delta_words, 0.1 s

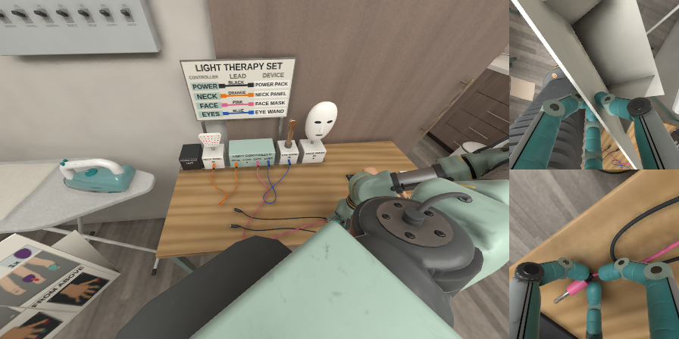R 337 630 287, 7 100 1, -51 2 86, 14, tips 0 -16 132, 13 7 132, -13 8 132. L -532 317 -59, -3 100 2, -82 -4 57, 0, tips 0 9 145, 5 -4 145, -5 -5 145. Base. Head -35 48. Camera 1483, 0 74 67, 100 0 0

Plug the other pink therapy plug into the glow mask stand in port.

R down 7 near 2 tipaway 0 open 1t500500500i501501501m499501500 L up 1 near 1 tipaway 0 open 29t500476484i473518475m527518475 B500500500
